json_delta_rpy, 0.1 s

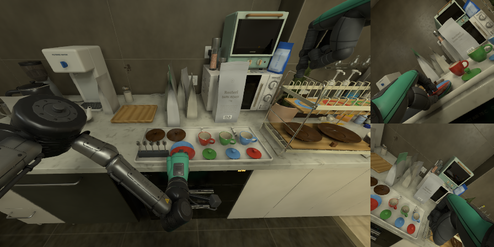R 417 -251 402, 17 0 -99, 99 0 17, 0, tips 21 44 81, 17 48 125, 6 44 74, -10 40 67, -22 39 60. L 462 9 49, 70 0 -71, -71 -1 -70, 0, tips 16 -39 124, 25 -53 126, 7 -53 125, -10 -40 60, -21 -40 54. Base. Head 0 30. Camera 139 0 469, 81 0 -59, 0 -100 0

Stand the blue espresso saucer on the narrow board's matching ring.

{"left": {"ring": {"ring_x": 0.1, "ring_y": -0.9, "ring_z": -1.6}}}
